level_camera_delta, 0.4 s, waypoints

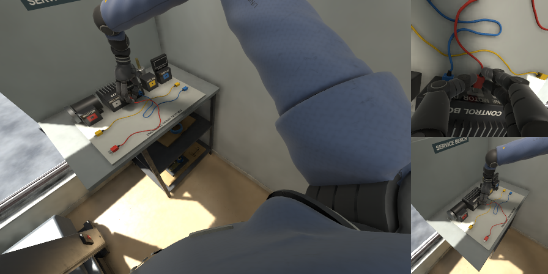R -385 533 670, -11 98 -16, -40 -20 -89, 8, tips 0 -16 175, 15 13 176, -15 17 180. Base. Camera 597, 0 79 61, 100 0 0

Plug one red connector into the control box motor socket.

R496499502501500501492t500525487i500482492m500472487 B500500500
